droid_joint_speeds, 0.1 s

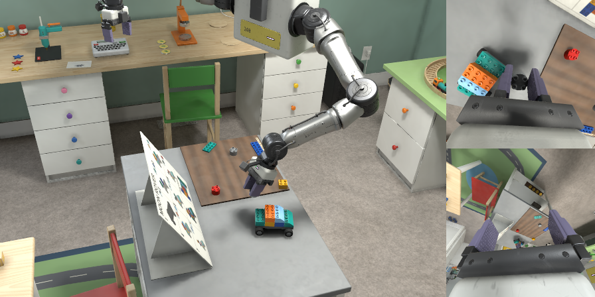R joints 95 60 -80 99 97 -97 117, 526 -347 437, 6 10 -99, -97 -22 -8, 94. L joints 59 62 -87 93 63 -42 22, 551 384 114, 42 -14 -90, -32 -95 0, 30. Torso joints 488. Base. Camera 1530 1174 1206, -58 -55 -59, -69 72 1

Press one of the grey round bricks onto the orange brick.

[0.00, 0.00, 0.00, 0.00, 0.00, 0.00, 0.00, 0.00, 0.08, -0.01, 0.00, -0.34, 0.93, 0.07, -1.53, 0.99, 0.000, 0.000, 0.000, 0.00]
